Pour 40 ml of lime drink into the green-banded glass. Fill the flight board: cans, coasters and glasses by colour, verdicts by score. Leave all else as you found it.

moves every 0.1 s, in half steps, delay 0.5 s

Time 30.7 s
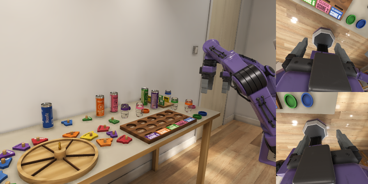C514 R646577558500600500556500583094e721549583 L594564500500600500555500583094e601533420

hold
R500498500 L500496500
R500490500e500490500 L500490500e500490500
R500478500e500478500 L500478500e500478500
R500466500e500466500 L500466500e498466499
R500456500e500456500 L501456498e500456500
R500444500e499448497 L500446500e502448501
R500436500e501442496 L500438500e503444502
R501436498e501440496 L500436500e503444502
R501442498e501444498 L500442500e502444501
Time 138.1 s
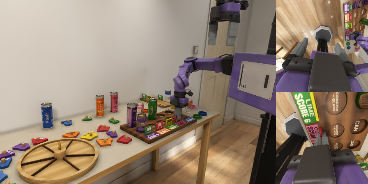C514 R563611517500600499431500572005e596538593 L575505428500600500475500597094e639474380

hold
hold
R500486500
R500464500
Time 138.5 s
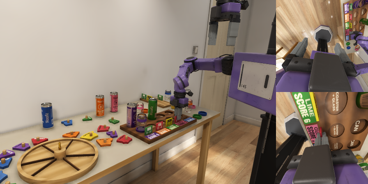C514 R563612517500600500431500572005e595538593 L575504428500600500476500597094e639474380

R499436509500504500500
R497416522500508500500
R495420547500520500500
R492446576500532500500
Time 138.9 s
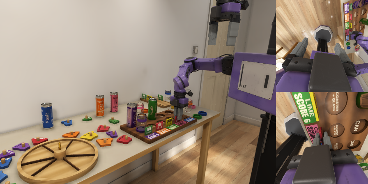C514 R563612517500600500431500572015e595538593 L575504428500600500475500597094e639474380

R489476601501542498500
R489494613501546498500
R486500616501546498500
R486502616500548500500
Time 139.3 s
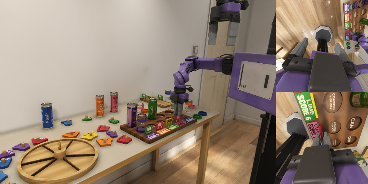C514 R563603519500600499432500574015e597536594 L575504428500600500475500597094e639474380

R486500616502548501500
R486500616502548501500
R486500616503548499500e561490510 Le499500502
R486500616501548498500
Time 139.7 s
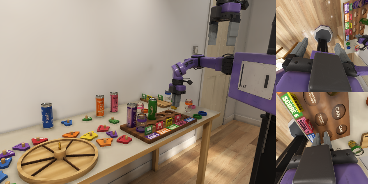C514 R561596533500600499449501586015e610533601 L575504428500600500475500597094e639474380

R486500616501548498500
R486500616502546501500
R486502616502546501500
R486502616502548501500
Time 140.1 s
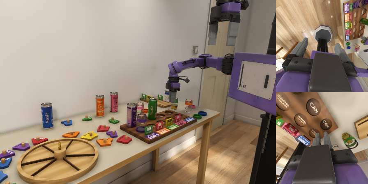C514 R559596553500600499475501597015e624532605 L575504428500600500475500597094e639474380

R488500615500548500500
R488500615500548500500
R486500616502548501500
R486500616502548501500
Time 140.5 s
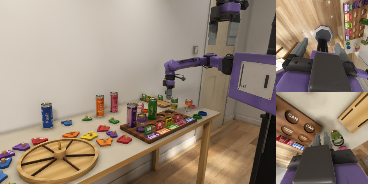C514 R556596573501600499503501600015e633531606 L575504428500600500475500597094e639474380

R486500616502548501500
R488502615500546500500
R488502615503546499500
R488504615503546499500
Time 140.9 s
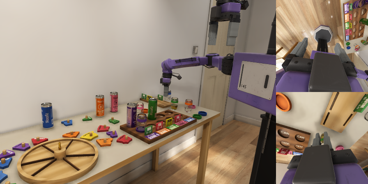C514 R554597592500600499530501595015e636531606 L575504428500600500475500597094e639474380

R487512598502540501500
R492526569502528501500
R494530537502516501500
hold
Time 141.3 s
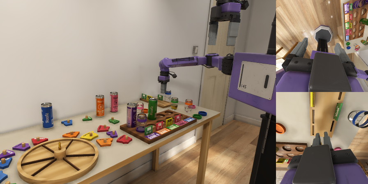C514 R552597612500600499555501583015e635531606 L575504428500600500475500597094e639474380

hold
hold
hold
hold
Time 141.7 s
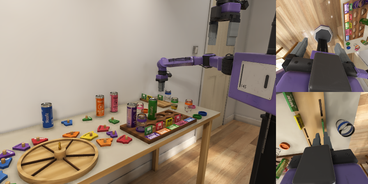C514 R550599629500600499574500568015e630531606 L575504428500600500476500597094e639474380

R498526499500500500509
R499550497500498500500
R499564497
R500556500
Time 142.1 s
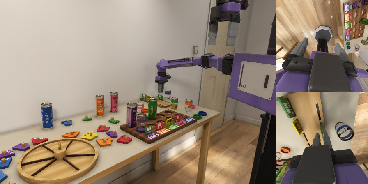C514 R550601631500600500576500566015e628532606 L575504428500600500475500597094e639474380

R500536500
hold
hold
hold
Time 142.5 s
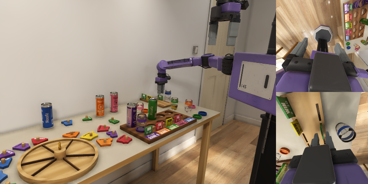C514 R550605631500600500575500566024e628532605 L575504428500600500475500597094e639474380

hold
hold
R500498500500500500494
hold
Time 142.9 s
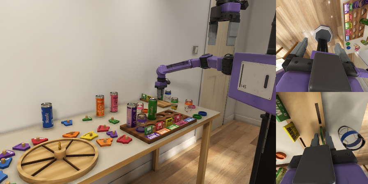C514 R550612631500600500575500566024e626533605 L575504428500600500475500597094e639474380

R500498500500500500494
R500500500
R500500500500500500496
hold
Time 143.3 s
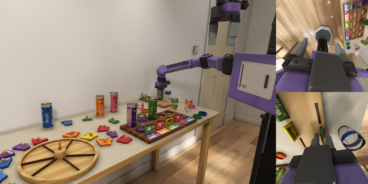C514 R550612631500600500575500566024e626533605 L575504428500600500475500597094e639474380

R500500500500500500497
hold
R500488500
R500466500500500500504
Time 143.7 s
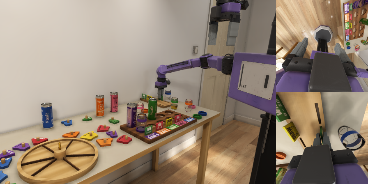C514 R550612631500600500575500566012e626533605 L575504428500600500475500597094e639474380

R502440487
R507424468
R512418440
R516420416
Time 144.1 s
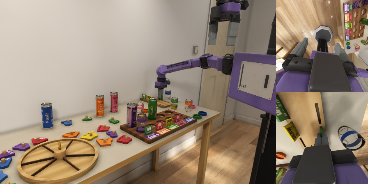C514 R550612631500600500575500566005e626533605 L575504428500600500475500597094e639474380

R520424400
R521426391
R523426388
R521426386
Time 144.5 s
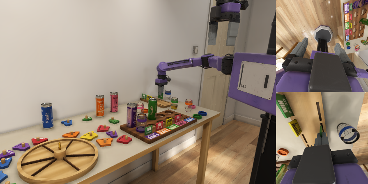C514 R550604629500600500575500566005e629532606 L575504428500600500475500597094e639474380

R522428389
R521432391
R519440404
R516454426
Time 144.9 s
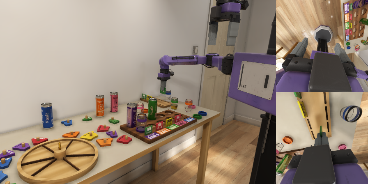C514 R553591614499600501575500566005e636530606 L575504428500600500475500597094e639474380

R510470453
R504486476
hold
hold
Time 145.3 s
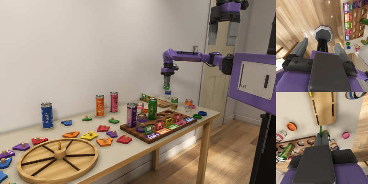C514 R556579596499600501575500566005e640528606 L575504428500600500475500597094e639474380

hold
hold
B500500505
B500500518
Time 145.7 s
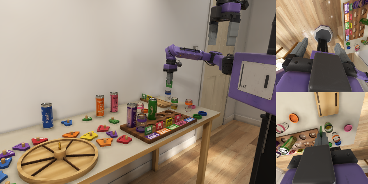C514 R558572586500600500575500566005e639527606 L575504428500600500475500597094e639474380

B500500536
R499498497 L501500496 B500500552
R499498494 B500500562
B500500565
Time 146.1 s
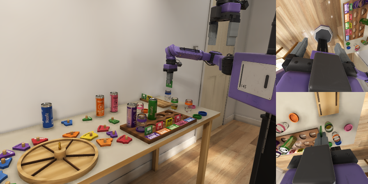C514 R558572585500600500575500566005e639527606 L575504428500600500476500597094e639474380

R499500497 B500500560
R500500500 L502500501 B500500548
B500500531
R501500503 L501500503 B501500513
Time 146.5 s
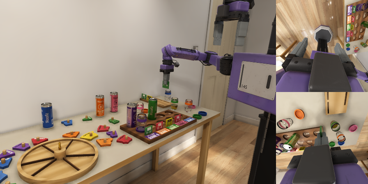C514 R549573576500600500569500573005e628527603 L580504420500600500467500594094e648474377

R501500506 L498500503 B506500502
L498500503 B516500498
B528500499
B538500499
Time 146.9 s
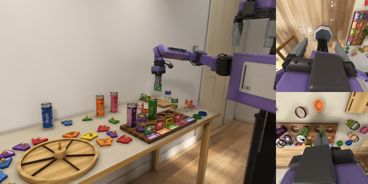C514 R534572553500600500555500583005e606527594 L591504405500600500451500587094e665474375

R494502494 B547500500
B555500500
B562500500
B567500499
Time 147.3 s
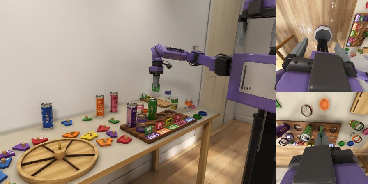C514 R531572549499600500553500585005e602527591 L591504403500600500449500586094e665474374

B570500499
B570500500
B569500500
B567500500
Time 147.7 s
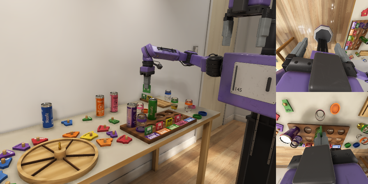C514 R514572540500600500553500584005e586527582 L574504393500600500449500586094e649474364

B563500499
B556500500
B548500500
B539500500
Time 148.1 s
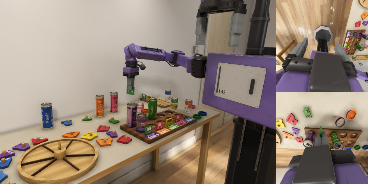C514 R489572525500600500554500584005e561527567 L549505379500600500450500586094e624474350

B529500500
B517500500
B507500499
B501500496
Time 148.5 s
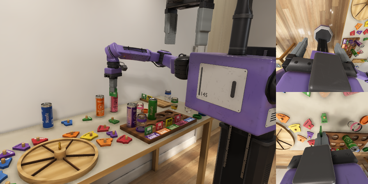C514 R466573512500600500554500584005e539527554 L526505365500600500450500586094e602474337

B499500490
B499500482
B500500475
R499502502 L497500501 B501500468
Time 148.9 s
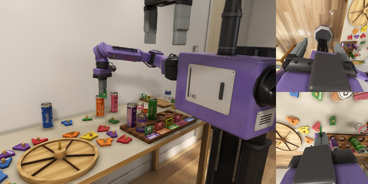C514 R455573505500600500554500584005e528527548 L515505359500600500450500586094e590474330

R501500503 L499500502 B500500462
B500500455
B500500449
B500500444
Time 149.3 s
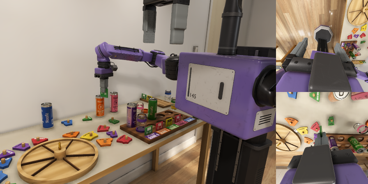C514 R457572508500600500555500583005e531527549 L514504361500600500451500587094e588474330

R500500500 L497500501 B500500439
R502500501500502500500 B500500434
B500500428
B500500424
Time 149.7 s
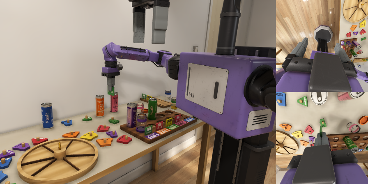C514 R466572523500600500564500577005e543527555 L506505370500600500461500592094e577474331

B500500421
B500500419
L500500500 B500500416
B500500414
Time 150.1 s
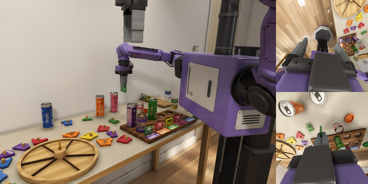C514 R484572544500600500577500564005e565527561 L496505386500600500478500598094e559474336

B500500412
R502500501 B500500411
B500500411
B500500412
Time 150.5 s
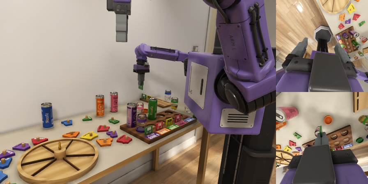C514 R512572565500600500590500545005e595527564 L488504408500600500501500600094e538474345

B500500413
B500500414
B500500416
B500500419
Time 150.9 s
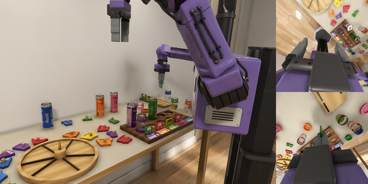C514 R548572581500600500598500521005e628527559 L485505435500600500526500597094e518474362

B500500422
B500500426
B500500430
R498498499 B500500435
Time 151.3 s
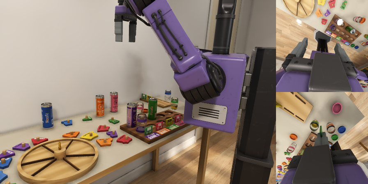C514 R586572587500600500600500495005e659527545 L489505462500600500549500587094e502474382

B500500440
B500500446
R498500499 L499500497 B500500451
B500500457
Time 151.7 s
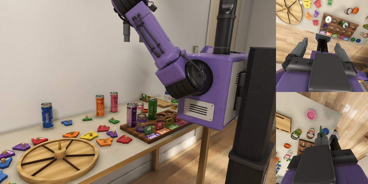C514 R621572584500600500596500473005e682527527 L499504484500600500568500574094e493474404

B500500464
R497500501 B500500471
L498500499 B500500478
B500500485
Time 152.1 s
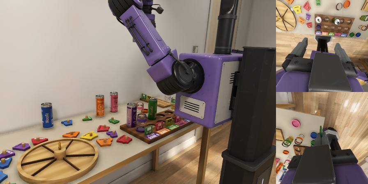C514 R648572577500600500590500456005e698527510 L509504500500600500580500561094e490474422

R497498501500498500500 L497500498 B500500492
hold
hold
hold
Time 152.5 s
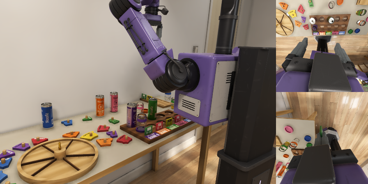C514 R663572569500600500585500447005e705527498 L517504508500600500586500552094e489474433

R500500500
hold
hold
R478490497500502500500
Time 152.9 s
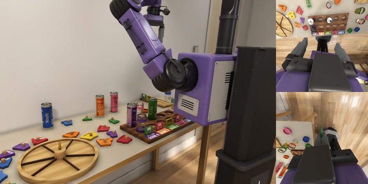C514 R667572567500600500583500445005e707527495 L519504510500600500587500549094e489474436

R454484493501502498500
R419494488501504498500
R394512486504506498500
R378526485504508498500
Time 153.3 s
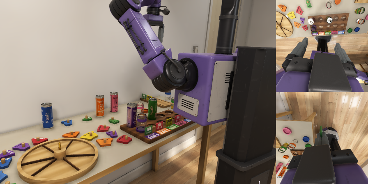C514 R666572568500600500584500445005e707527495 L519504510500600500587500549094e489474435

R373532484504508498500
R374534480503508499500
R374534475503508499500
R374534468503508499500
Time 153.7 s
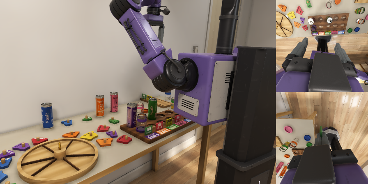C514 R660571567501600501583500444005e706527498 L519504510500600500587500549094e489474435

R376534462504508498500
R379534454504510498500
R382534449503510499500
R387532443503510499500
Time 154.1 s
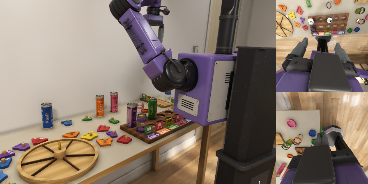C514 R639576564503600502580499440005e702528509 L519504510500600500587500549094e489474435

R393532437503508499500
R409526441503506499500e428496560
R430520450503504499500e438454545 Le498500499
R445516460e448416535
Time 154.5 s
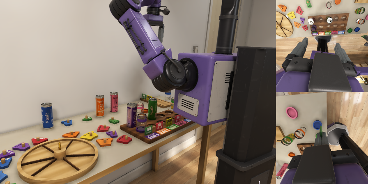C514 R618582558504600504577499436005e693532524 L519504510500600500587500549094e489474435

R454514464500504500500e442392526
R446518459500504500500e418368522
R432526447501506498500e371332512
R426540445502508497500e337330498
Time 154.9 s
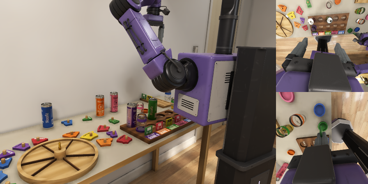C514 R600587548506600505574499432005e680536536 L519504510500600500587500549094e489474435

R433556452504508498500e328358483
R453568466503506499500e350412478
R475572480e388456484
R490560490e425482490
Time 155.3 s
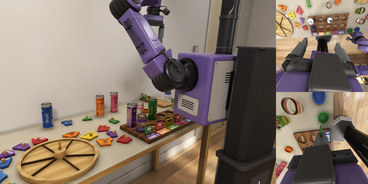C514 R591590541506600506573500431005e669520542 L519505510500600500587500549094e489474435

R498538496499500502500e455492491
Re477490492
R499504497
hold
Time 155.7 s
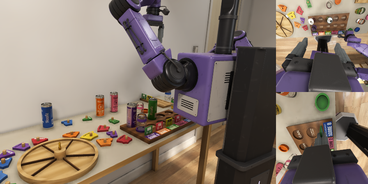C514 R579598533508599508570500428005e642495541 L518505510500600500587500549094e489474435

hold
R500500500
hold
hold
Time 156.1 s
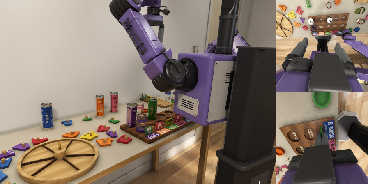C514 R578606532508599508569500428005e632492539 L519505510500600500587500549094e489474435

R500502500
R501506498e489494495
R501510498e481492492
R498512499e475490490
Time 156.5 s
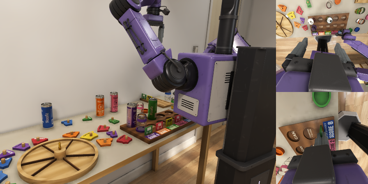C514 R578606532508599508569500428005e631492539 L519504510500600500587500549094e489474435

R497510498e473490489
R495508497e478490490
R498510499493500507500e496494495
R502514501487500513500e515500503
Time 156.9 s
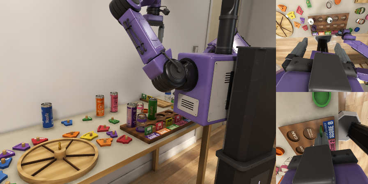C514 R578607532508599507569500428005e631492539 L519504510500600500587500549094e489474435

R503514502485500514500e521502505
R503514502e511502502
R502508501497500505500e503500499
R500504500
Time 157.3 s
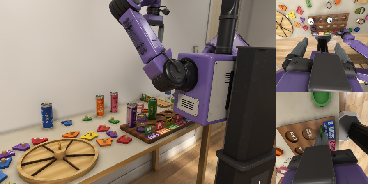C514 R578609531508599507569500428005e627490537 L519504510500600500587500549094e489474435

hold
hold
hold
hold
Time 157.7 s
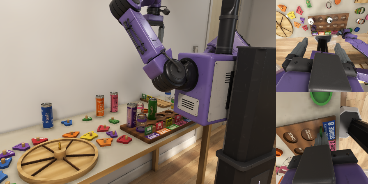C514 R578611532501600501569500428005e629490537 L519505510500600500587500549094e489474435

hold
hold
hold
hold
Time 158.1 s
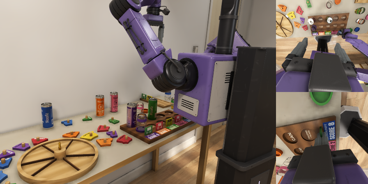C514 R578611532500600500569500428005e629490537 L519504510500600500587500549094e489474435

hold
hold
hold
R500502500500500500510 L500500500500500500481
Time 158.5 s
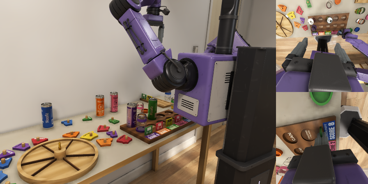C514 R578611532500600500569500428005e629490537 L519504510500600500587500549094e489474435

hold
R500500500
hold
R500486500e500486490 L488510504500496500500
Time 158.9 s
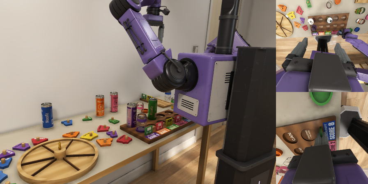C514 R578611532500600500569500428005e629490537 L519504510500600500587500549094e489474435

R500464500e502466475 L468532512500488500500
R492438509e507450461 L444556522500480500500
R477418523 L424574531500474500500
R456410543 L412584534500472500500
